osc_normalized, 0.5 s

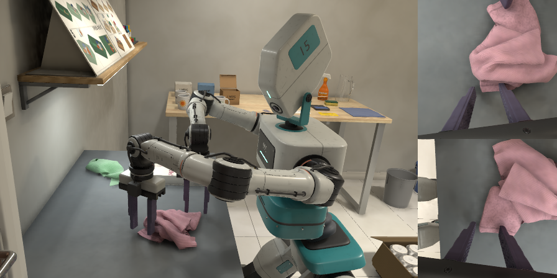R 368 42 29, 0 0 -100, 99 -13 0, 50. L 533 148 30, 0 0 -100, -85 53 0, 50. Base. Camera 451 1064 632, -10 -94 -33, -99 9 5

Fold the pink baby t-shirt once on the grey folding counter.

[0.001, 0.003, -0.108, 0.000, 0.000, 0.000, 0.22, -0.006, -0.002, -0.109, 0.000, 0.000, 0.000, 0.22, 0.000, 0.000, 0.000]
